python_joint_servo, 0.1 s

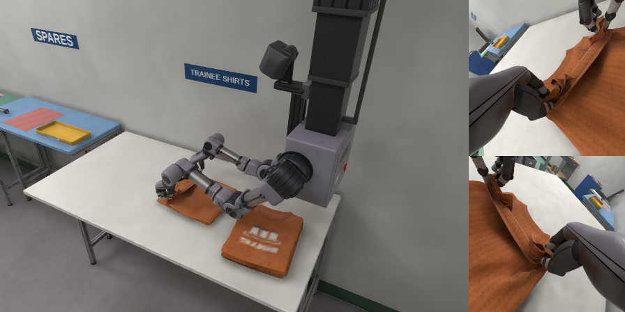R joints 35 -14 73 0 -75 -20, 646 -112 859, -4 0 -100, 91 42 -4, 0, tips 15 44 122, 21 59 126, 5 60 125, -11 53 122, -30 55 109. L joints 35 -13 73 2 -76 -21, 646 121 858, -4 0 -100, -90 43 3, 0, tips 15 -43 122, 21 -58 125, 5 -58 125, -11 -52 122, -29 -53 109. Torso joints 439. Base. Camera -249 1066 1900, 42 -73 -53, -86 -51 2
right.servo_j([0.606, -0.249, 1.266, 0.005, -1.312, -0.350])
right.gripper.move(0.000)
right.move_thumb(0.015, 0.044, 0.122)
right.move_index(0.021, 0.059, 0.126)
right.move_middle(0.005, 0.060, 0.125)
right.move_ring(-0.011, 0.053, 0.122)
right.move_little(-0.030, 0.055, 0.109)
left.servo_j([0.603, -0.227, 1.277, 0.035, -1.318, -0.359])
left.gripper.move(0.000)
left.move_thumb(0.015, -0.043, 0.122)
left.move_index(0.021, -0.058, 0.125)
left.move_middle(0.005, -0.058, 0.125)
left.move_ring(-0.011, -0.052, 0.122)
left.move_little(-0.029, -0.053, 0.109)
torso.move(0.439)
base.move(0.000, 0.000, 0.000)

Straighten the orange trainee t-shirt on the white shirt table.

right.servo_j([0.673, -0.237, 1.167, 0.014, -1.358, -0.301])
right.move_thumb(0.018, 0.067, 0.111)
right.move_index(0.021, 0.042, 0.118)
right.move_middle(0.005, 0.051, 0.121)
left.servo_j([0.669, -0.217, 1.182, 0.039, -1.363, -0.312])
left.move_thumb(0.018, -0.067, 0.110)
left.move_index(0.020, -0.041, 0.118)
left.move_middle(0.005, -0.049, 0.121)
left.move_ring(-0.011, -0.053, 0.122)
left.move_little(-0.030, -0.053, 0.110)
